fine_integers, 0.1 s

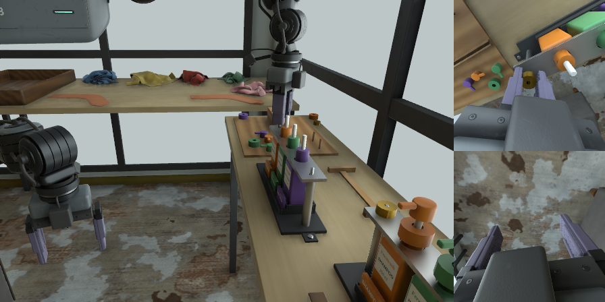R 391 23 750, 0 0 -100, 0 -100 0, 94. L 319 517 941, 0 0 -100, 56 -83 0, 24. Base. Camera 938 128 1163, -85 34 -40, 37 93 1
39123,2343,75023,31413,1,-3,9400,31915,51661,94105,-30022,-9220,2,2350,0,0,0

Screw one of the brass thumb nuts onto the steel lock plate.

39099,2378,75073,31413,12,-4,9400,31915,51661,93705,-30031,-9197,4,1658,0,0,1
